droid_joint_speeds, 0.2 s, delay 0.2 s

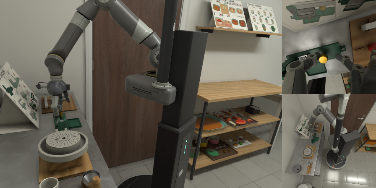R joints -35 44 8 105 -20 38 86, 459 356 53, 0 0 -100, 70 -71 0, 47, tips 0 -40 177, 30 125 157, 0 30 178, -30 123 159. Torso joints 853. Base. Camera -483 913 529, 55 -77 -32, -80 -60 8

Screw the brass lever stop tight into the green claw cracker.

[-0.08, -0.08, -0.01, 0.18, 0.04, -0.13, 0.12, 0.74, 0.000, 0.009, -0.001, 0.000, 0.000, 0.000, 0.000, 0.000, 0.000, 0.000, 0.000, 0.000, 0.000, 0.000, 0.000, 0.00]
